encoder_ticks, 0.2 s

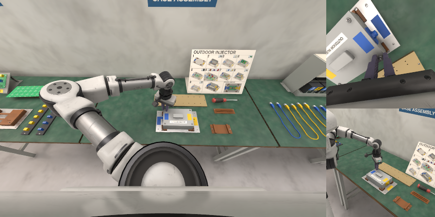R joints -59 99 100 125 -92 -77 140, 631 -12 72, -1 0 -100, 43 90 0, 14. Torso joints 649. Base. Head 0 55. Camera 242 0 630, 57 0 -82, 0 -100 0
1374,3174,3190,3471,1004,1175,3646,14,649,0,0,2048,2048,2674

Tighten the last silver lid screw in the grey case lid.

1373,3179,3193,3471,999,1182,3325,14,649,0,0,2048,2048,2673
